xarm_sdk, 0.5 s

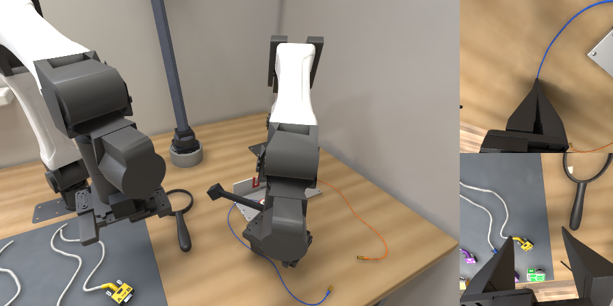R 266 -190 107, -3 0 -100, -4 100 0, 75. L 378 19 12, -1 0 -100, -40 92 0, 0. Camera 639 -162 453, -75 36 -56, 44 90 0
right.set_servo_cartesian([266.3, -189.7, 106.6, 179.8, -1.5, -177.4])
right.set_gripper_position(850)
left.set_servo_cartesian([377.8, 18.7, 12.0, -179.9, -0.5, -156.5])
left.set_gripper_position(0)

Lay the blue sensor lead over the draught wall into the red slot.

right.set_servo_cartesian([266.3, -189.6, 106.7, 179.8, -1.5, -177.5])
left.set_servo_cartesian([386.8, 7.1, 57.2, -177.4, 1.5, -164.2])
